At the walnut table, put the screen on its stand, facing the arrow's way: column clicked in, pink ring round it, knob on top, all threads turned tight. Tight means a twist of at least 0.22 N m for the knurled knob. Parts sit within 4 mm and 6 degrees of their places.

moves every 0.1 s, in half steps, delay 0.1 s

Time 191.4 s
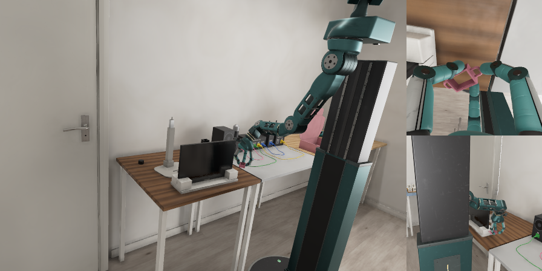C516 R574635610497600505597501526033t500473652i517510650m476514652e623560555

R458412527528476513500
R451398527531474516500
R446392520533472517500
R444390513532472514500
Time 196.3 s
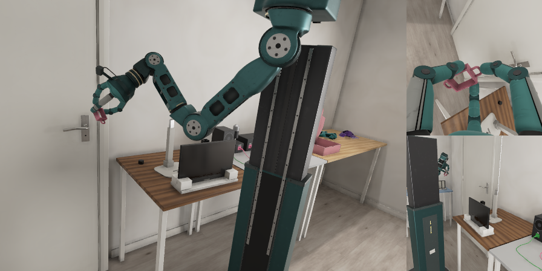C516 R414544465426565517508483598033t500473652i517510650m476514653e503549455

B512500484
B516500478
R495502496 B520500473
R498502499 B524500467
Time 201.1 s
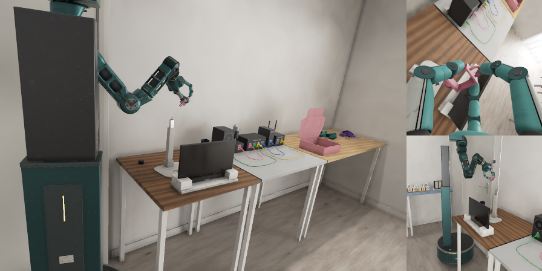C516 R482545594558565550575483436033t500472652i517510650m476514652e421549528

B507500490
B503500495
hold
hold
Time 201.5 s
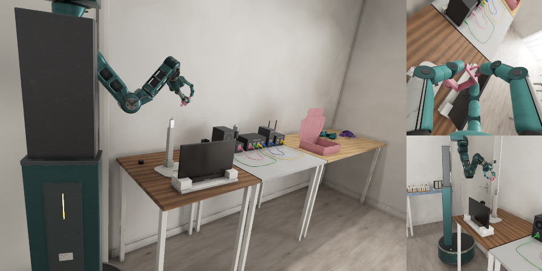C516 R483544594558565549574483435033t500472652i517510650m476514652e421549530

R499502502498496496500t500506498m505496498 B500500500
R499508507495492490500
R498516514489484482500
R497520519485476474500
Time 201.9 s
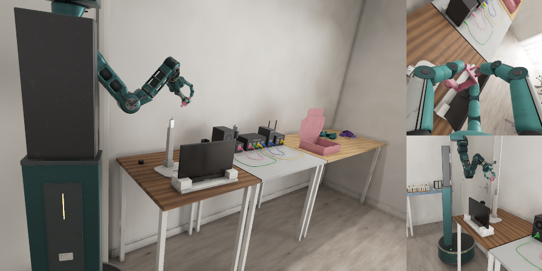C516 R483546596560563550576475440033t500473652i517510650m476514652e420549530

R497522521480470468500
R496524523479466463500
R495524525477464462500
R492524525479462463500
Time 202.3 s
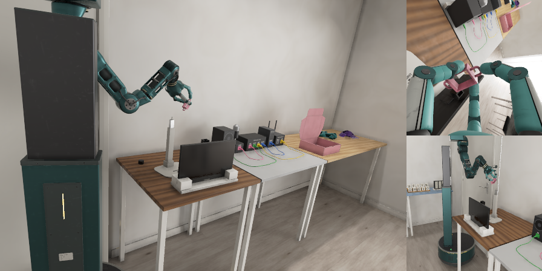C516 R483551601562555556578448465033t500473652i517510650m476514652e418550532

R492522525477462465500
R492520522477460465500
R492516522477460465500t500505498m505496498
R490516521476460466500m505495498
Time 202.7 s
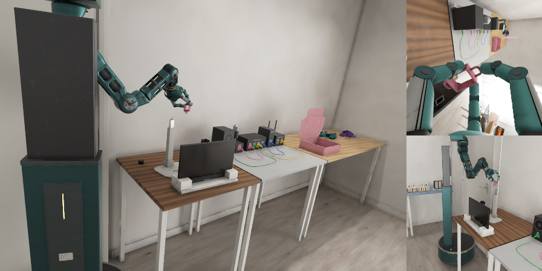C516 R481555606558549565567426497033t500473652i517510650m476514652e416550534

R489514519476458466500m505495498
R487512518476458469500m505495498
R487510515476458469500m505495498
R487510515475456471500m505495498
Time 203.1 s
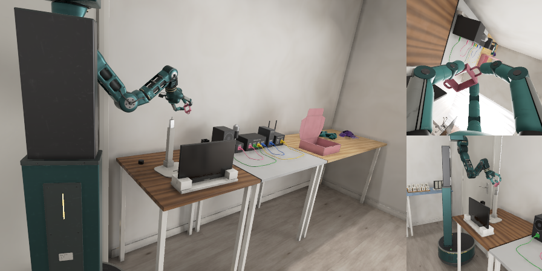C516 R478558610548549573544415529033t500473652i517510650m476514652e415549537

R486510514474456472500m505495498
R485510511474456472500m505495498
R482510509475456474500m505495498
R484508507474456475500m505495498
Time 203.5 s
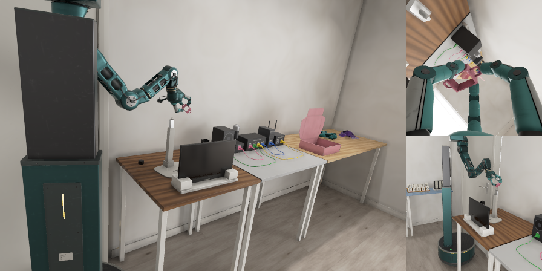C516 R475561612534555576513417554033t500473652i517510650m476514652e416548540

R483506504473456477500m505495498
R482506503471456475500m505495498
R482506503470456477500m505495498
R483504499470456480500m505495498
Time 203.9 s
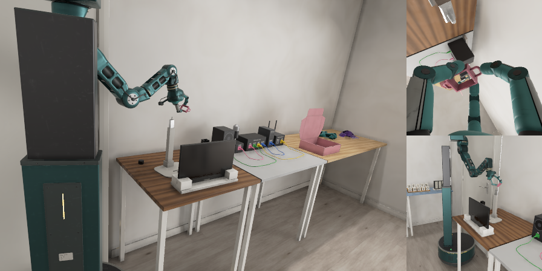C516 R471562613520567572479431569033t500473652i517510650m476514652e416545544

R483504496469454481500m505495498
R482504493469456481500m505495498
R482502493467456483500m505495498
R479502490466456484500m505495498
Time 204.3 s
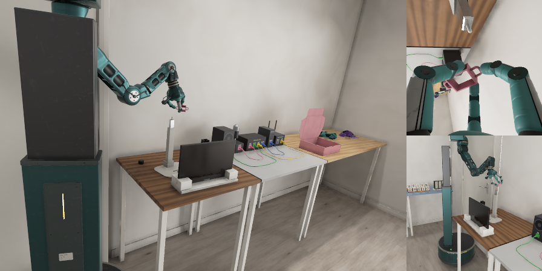C516 R467563611508580559447453571033t500473652i517510650m476514652e415543548

R481500489466456484500m505495498
R480498486465456486500m505495498
R480500483464456487500m505495498
R480500483464456487500m505495498
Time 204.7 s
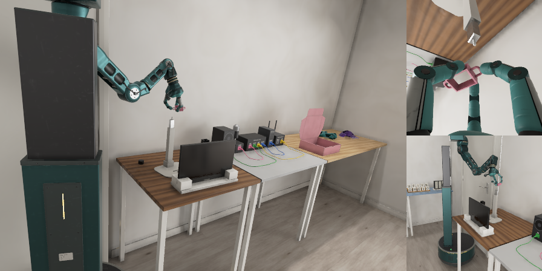C516 R462564608500593538422476558033t500473652i517510650m476514652e414540552

R480496483462458489500m505495498
R480496483461460490500m505495498
R480504483465464491500m505495498
R483512486470468493500m505495498
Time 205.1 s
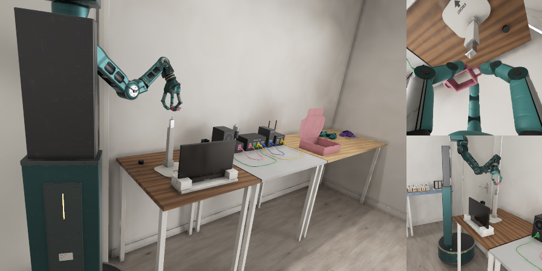C516 R458564604500599511407496537033t500473652i517510650m476514652e410539556

R488520490478476495500m505495498
R494524492486486498500m505495498
R495522496493492499500m505495498
R498516499m505495498
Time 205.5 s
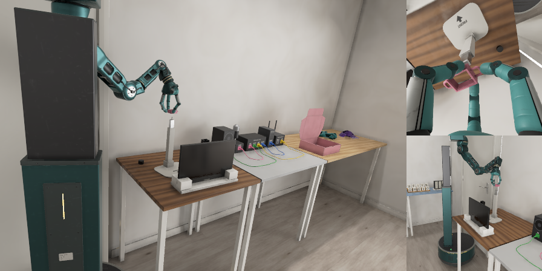C516 R457568602501600499403502525033t500473652i517510650m476514652e408540556

R498510499m505495498
Rm505495498
R500500500m505495498
Rm505495498
Rm505495498
R501506498m505495498
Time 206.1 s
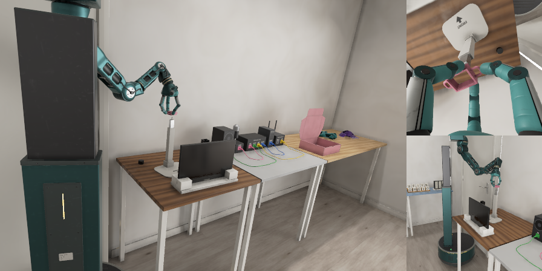C516 R457570602502600499403502524033t500473652i517510650m476514652e407541556

R503514500m505495498
R503528500m505495498
R501540498503500500500m505495498
R500552500m505495498
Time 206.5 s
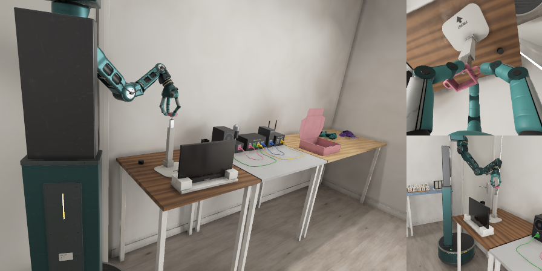C516 R457574601502600499403502524033t500473652i517510650m476514652e407543554

R500558500m505495498
R500556500m505495498
R500550500m505495498
R498540499m505495498
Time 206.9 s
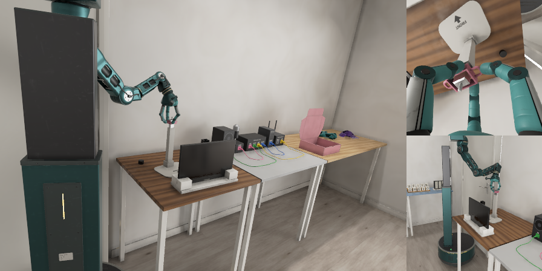C516 R457586602502600500403501524033t500473652i517510650m476514652e405546551

R498532499m506495498
R500526500503500497500m506495498
R498524499505500497500m506495498
R498520499509498492500m506495498
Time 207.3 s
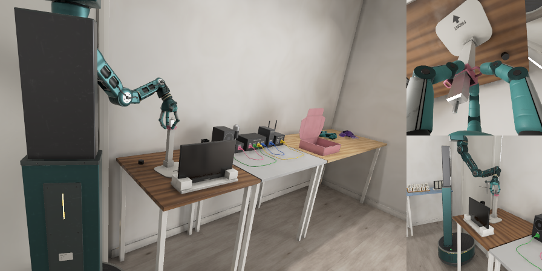C516 R457592601503600501403502525033t500473652i517510650m476514652e404548549

R498518499514500486500m506495498
R497518497518500482500m506495498
R497518497522500480500m506495498
R498520496524500478500m506495498
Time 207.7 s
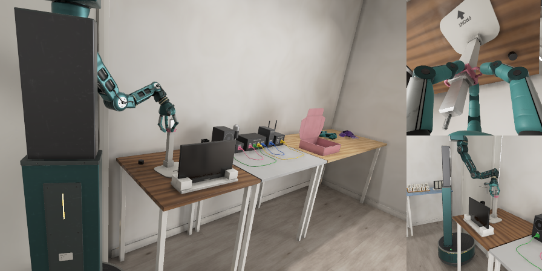C516 R457596601513598512404510525033t500473652i517510650m476514652e398555542

R498524496524500478500m506495498
R497532497524500478500m506495498
R498538499524500478500m506495498
R498538499520500480500m506495497
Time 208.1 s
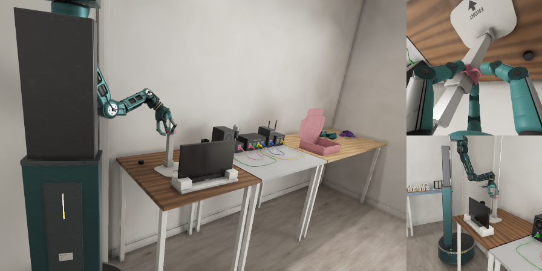C516 R457602601529591529406521527033t500473652i517510650m476514652e391562531

R498534499517500483500
R498528499513500488500
R498520499508500494500
R498510499503500497500
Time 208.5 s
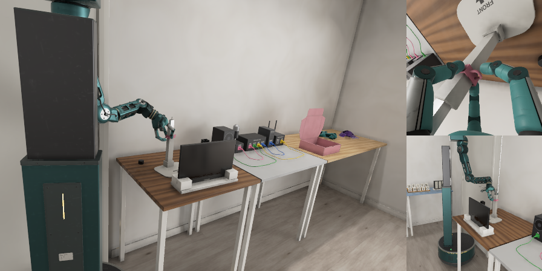C516 R457608601538584539409528530033t500473652i517510650m476514652e387564526

hold
hold
hold
R500512500e500510500
R500530500e500526500
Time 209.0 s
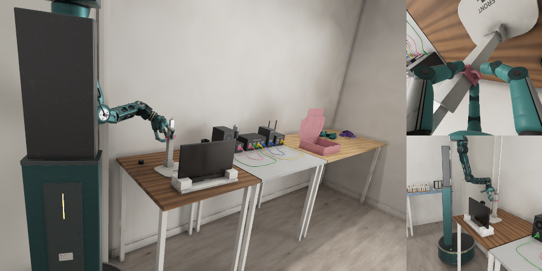C516 R457608601539583540409528530033t500473652i517510650m476514652e387565525

R500544500e500540500
R500544500e500544500
R498538499e498544499
R498526499e498532499
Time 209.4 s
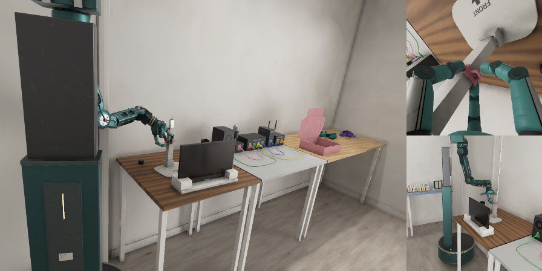C516 R457618601539583540409528530033t500473652i517510650m476514652e387574526

hold
hold
hold
hold
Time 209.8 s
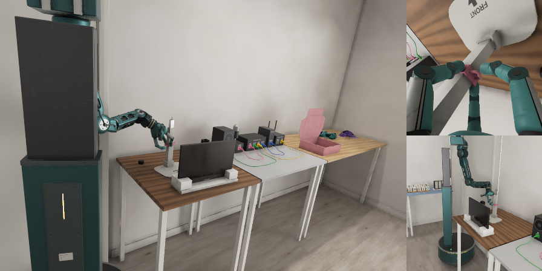C516 R457619601539583540409528530033t500473652i517510650m476514652e387576525

R500512500
R498524499
R498538499
R498550499
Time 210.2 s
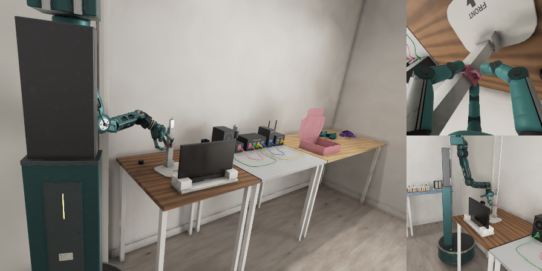C516 R457623601539583540409528530033t500473652i517510650m476514652e387575526

R501560498
R498566499
R498562499
R498552499
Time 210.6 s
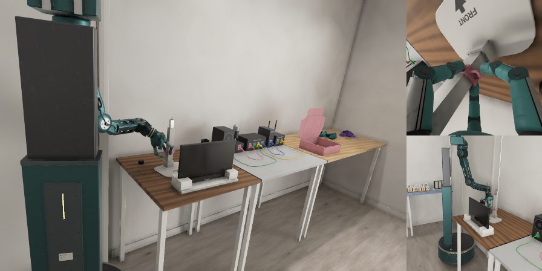C516 R457636601539583539409528530033t500473652i517510650m476514652e388575528

R498540499
R498526499
R498516499
R498510499
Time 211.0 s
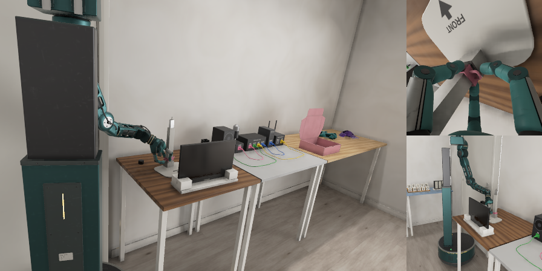C516 R457643601539583540409528530033t500473652i517510650m476514652e390574530

hold
hold
hold
Rt500502499m503498499
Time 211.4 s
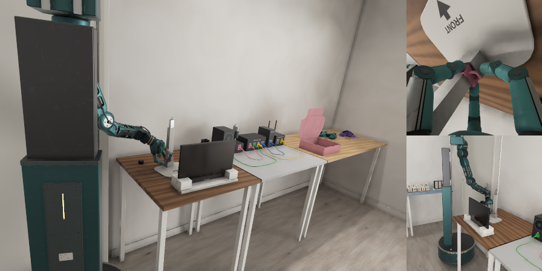C516 R457644601539583540409528530033t500473652i517510650m476514652e390573531

Rt500499500m500500501
Ri501501500m499500500
Rt500499500i502501500m499501500
Rt500498500i503502500m498501499
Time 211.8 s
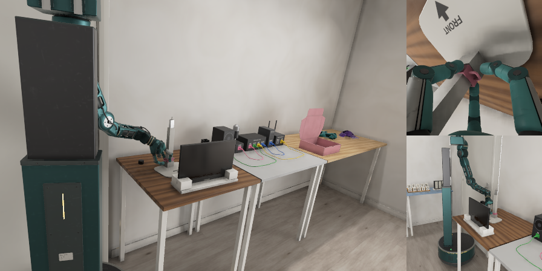C516 R457644601539583539409528530035t500471652i518510650m475515652e390573531

Rt500497500i503502500m498501500
Rt500495500i508505501m496502500
Ri508505502
Ri507504502
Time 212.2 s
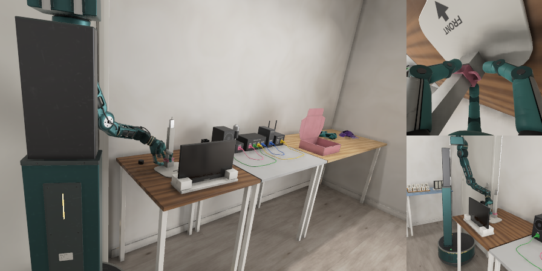C516 R457644601539583539409528530047t500466652i525514651m471517652e390573531

Ri505503501
R498496499t500499500
R494490495
R488482487t500498500i503502500m498501500
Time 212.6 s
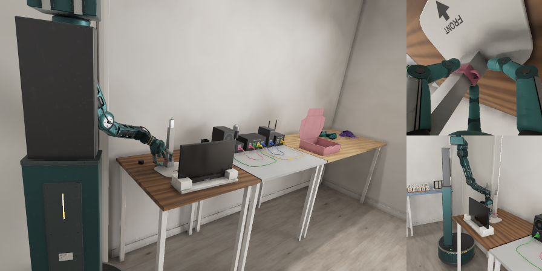C516 R456643600539583540409528530052t500465652i529517652m470517652e389574529

R483472480
R478464476t500497500i503502500m496502500
R477460475
R478466479t500497500i502501500
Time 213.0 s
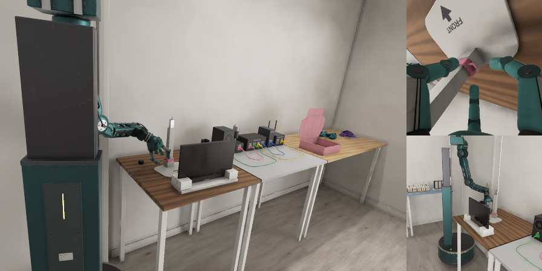C516 R452636596539583540409528530059t500462652i533519652m467519652e384577521

R486476486
R492486494
hold
hold
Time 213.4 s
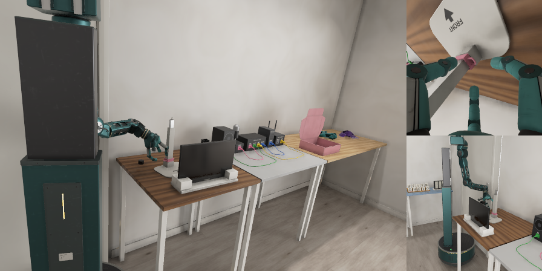C516 R450632594539583539409528530061t500460652i534519652m466519652e382578518

hold
R498498496505504504500
R498496490510510506500t500499500i501501500m499501500
R497492482517518511500
R496488473523526517500t500498500i502501500m498501500
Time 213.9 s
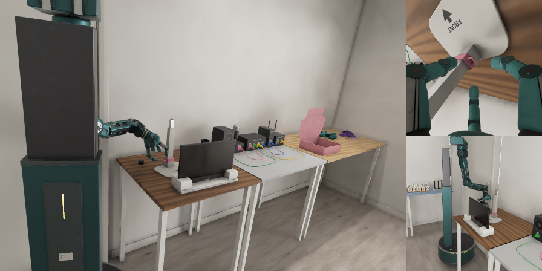C516 R449632593538582542410524536062t500460652i534520652m466520652e382578516

R496486471530532520500
R498484469535538524500t500498500i502501500m498501500
R502482470535540527500
R506482474533542526500t500498500i502501500m498501500
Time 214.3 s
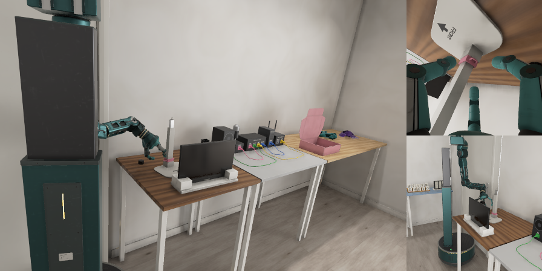C516 R449628587537578551420499560066t500458652i536521652m464521652e379579511

R508482478533542526500
R510482482533542526500t500498500i502501500m498501500
R513482485530542526500
R514482486530542526500t500498500i502501500m498501500
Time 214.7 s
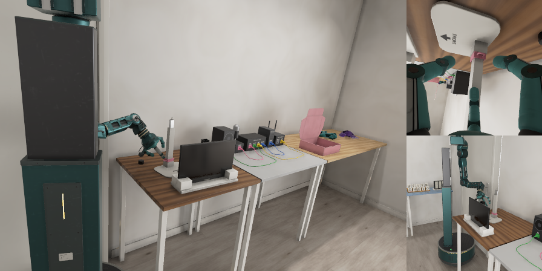C516 R451624582540571558445468577070t500456652i537522652m463522652e379579509

R518480489532542527500
R521482491532544527500t500498500i502501500m498501500
R524480494530544526500
R524478494530542526500t500498500i502501500m498501500
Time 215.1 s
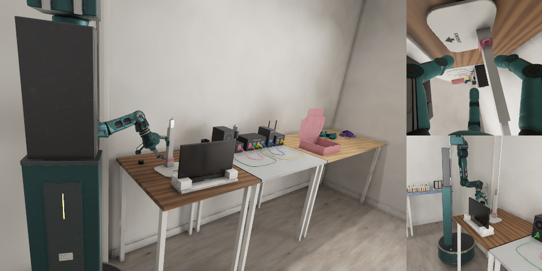C516 R455620580546565560480442579074t500454652i539523652m461523652e382579510

R525478495530542526500
R527478496530542526500t500498500i502501500m498501500
R528476498530542526500
R531474498533542526500t500498500i502501500m498501500
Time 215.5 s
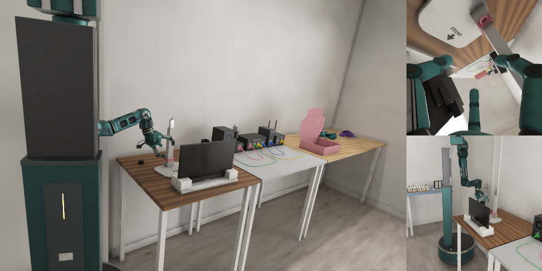C516 R460615579553561559516425564078t500452652i541524652m459524652e386578512

R533474499533542526500
R531474498532542527500t500498500i502501500m498501500
R531472498532542527500
R534470497532542527500t500498500i502501500m497501500
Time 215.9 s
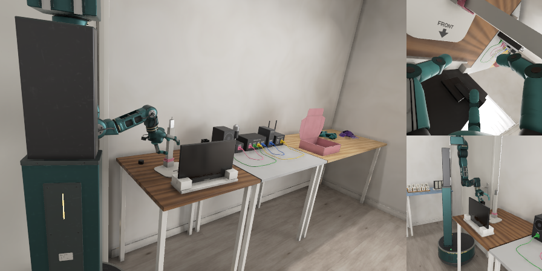C516 R467610578560558556547419534082t500451652i542524652m458524652e390577514

R535470499532542527500
R535470496532540527500t500497500i503501500m498501500
R534470494533540529500
R534468494533540529500m498501500
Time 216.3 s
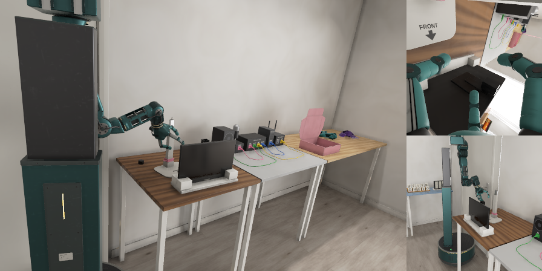C516 R475603577564558550568427498086t500448652i544526652m455526652e396576515

R534468494533540529500
R534466494533540529500t500498500i502501500m498501500
R534468494533540529500
R532468493532538530500i502501500m498501500
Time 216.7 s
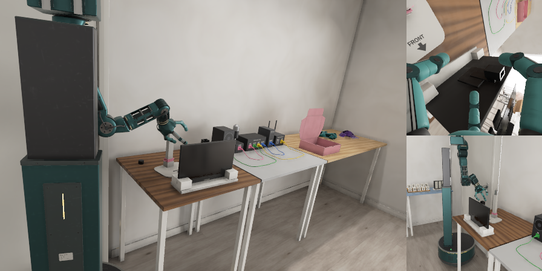C516 R482596576566560545575447460090t500446652i546527652m454527652e402574515

R533468492532538530500t500498500
R533468492534538531500i502501500m498501500
R533470489534538531500t500498500
R533470486532538530500i502501500m498501500
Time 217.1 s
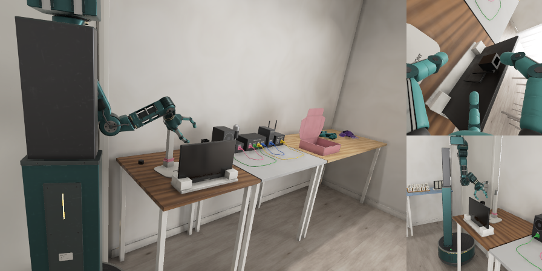C516 R489590574564564542568478430094t500444652i548528652m452528652e407572515

R534472484532538530500t500498500
R538472483534538531500i502501500m498501500
R541474480532538530500t500498500m498501500
R541476477531536529500i502501500
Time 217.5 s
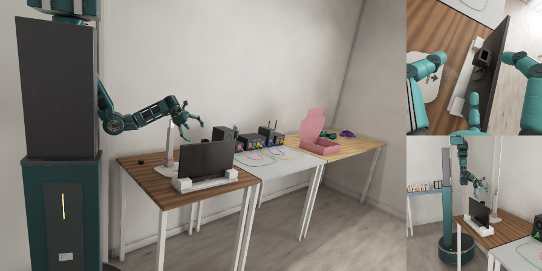C516 R497584571561569540546511412098t500442652i549529652m450529652e412570513

R537486479525532524500
R528494482520526517500
R518500489512516510500
R508504494506508505500
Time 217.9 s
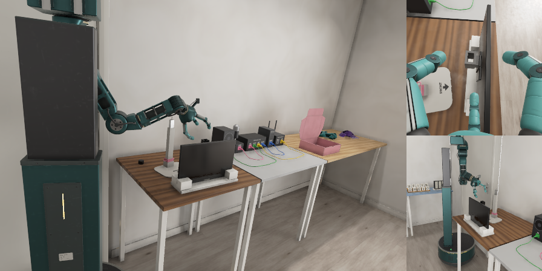C516 R504581566558571540523532408100t500442652i551529652m450529652e414569512

hold
R501502498
hold
hold
R502510501
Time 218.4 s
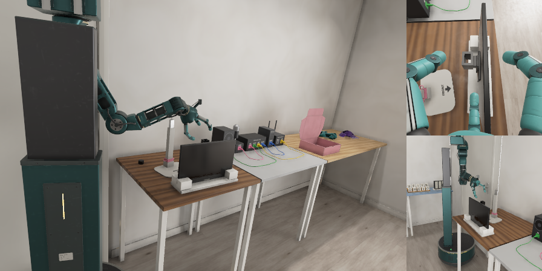C516 R504582566558571540521534408100t500442652i551529652m450529652e414569512

R505522504
R510540506503500500500
R515552507
R516564509
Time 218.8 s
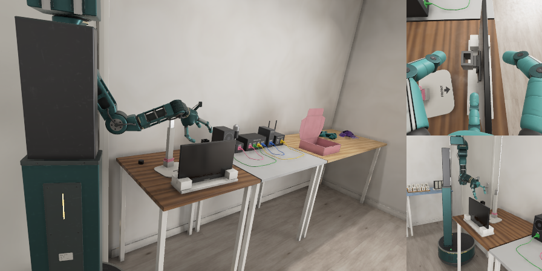C516 R506588567558571540521535409100t500441652i551529652m450529652e414569512

R518570510
R515566510
R513554509
R509540508
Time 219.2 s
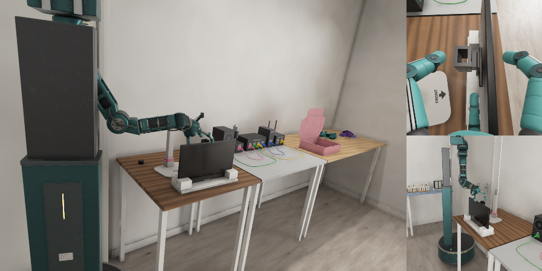C516 R510602569558571540521535409100t500441652i551529652m450529652e416568513

R506528505
R503516503
R502508501
R502504501
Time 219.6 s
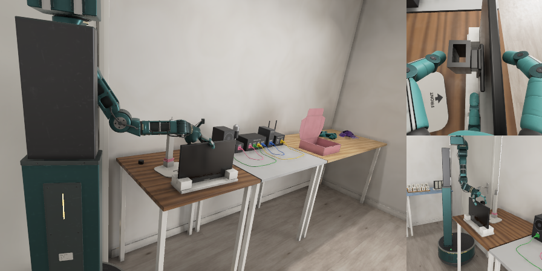C516 R511607570558571540521535409100t500441652i551529652m450529652e418567513

hold
hold
hold
Rt500506500i494497500m505497500
Rt500512500i489494500m510494500
